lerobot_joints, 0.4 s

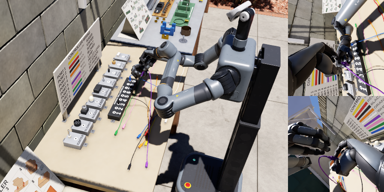R joints 28 14 -10 76 116 -75 -1, 545 25 224, -60 80 4, 78 58 23, 0, tips 16 34 107, 25 56 110, 6 45 64, -14 43 56. L joints 56 43 -58 127 28 -86 20, 539 12 280, 45 35 -82, -60 80 1, 26, tips 17 -26 124, 25 -68 124, 6 -68 125, -13 -40 66. Torso joints 743. Base. Camera 111 1420 1361, 21 -72 -66, -95 -31 3
{"right_j1.pos": 28.0, "right_j2.pos": 13.7, "right_j3.pos": -9.7, "right_j4.pos": 76.3, "right_j5.pos": 115.9, "right_j6.pos": -74.7, "right_j7.pos": -0.7, "right_grip.pos": 0, "right_thumb_x.pos": 16.4, "right_thumb_y.pos": 34.2, "right_thumb_z.pos": 107.4, "right_index_x.pos": 24.7, "right_index_y.pos": 55.6, "right_index_z.pos": 109.7, "right_middle_x.pos": 5.6, "right_middle_y.pos": 45.2, "right_middle_z.pos": 63.8, "right_ring_x.pos": -13.6, "right_ring_y.pos": 42.8, "right_ring_z.pos": 56.4, "left_j1.pos": 55.9, "left_j2.pos": 42.9, "left_j3.pos": -57.6, "left_j4.pos": 127.4, "left_j5.pos": 27.9, "left_j6.pos": -85.8, "left_j7.pos": 19.6, "left_grip.pos": 27, "left_thumb_x.pos": 16.6, "left_thumb_y.pos": -25.7, "left_thumb_z.pos": 123.5, "left_index_x.pos": 25.4, "left_index_y.pos": -67.9, "left_index_z.pos": 124.4, "left_middle_x.pos": 5.6, "left_middle_y.pos": -68.1, "left_middle_z.pos": 124.6, "left_ring_x.pos": -13.1, "left_ring_y.pos": -40.1, "left_ring_z.pos": 66.3, "t1.pos": 742.8, "forward.pos": 0.0, "left.pos": 0.0, "turn_left.pos": 0.0}

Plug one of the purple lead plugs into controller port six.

{"right_j1.pos": 28.0, "right_j2.pos": 13.7, "right_j3.pos": -9.7, "right_j4.pos": 76.3, "right_j5.pos": 115.9, "right_j6.pos": -74.7, "right_j7.pos": -0.6, "right_grip.pos": 0, "right_thumb_x.pos": 19.0, "right_thumb_y.pos": 44.5, "right_thumb_z.pos": 103.0, "right_index_x.pos": 23.7, "right_index_y.pos": 44.8, "right_index_z.pos": 103.2, "right_middle_x.pos": 5.6, "right_middle_y.pos": 45.2, "right_middle_z.pos": 63.7, "right_ring_x.pos": -13.5, "right_ring_y.pos": 43.2, "right_ring_z.pos": 56.9, "left_j1.pos": 52.6, "left_j2.pos": 42.6, "left_j3.pos": -59.5, "left_j4.pos": 126.0, "left_j5.pos": 25.2, "left_j6.pos": -82.7, "left_j7.pos": 20.7, "left_grip.pos": 27, "left_thumb_x.pos": 16.5, "left_thumb_y.pos": -25.1, "left_thumb_z.pos": 123.6, "left_index_x.pos": 25.1, "left_index_y.pos": -68.1, "left_index_z.pos": 124.9, "left_middle_x.pos": 5.6, "left_middle_y.pos": -68.1, "left_middle_z.pos": 124.6, "left_ring_x.pos": -13.3, "left_ring_y.pos": -40.0, "left_ring_z.pos": 66.4, "t1.pos": 742.9, "forward.pos": 0.0, "left.pos": 0.0, "turn_left.pos": 0.0}
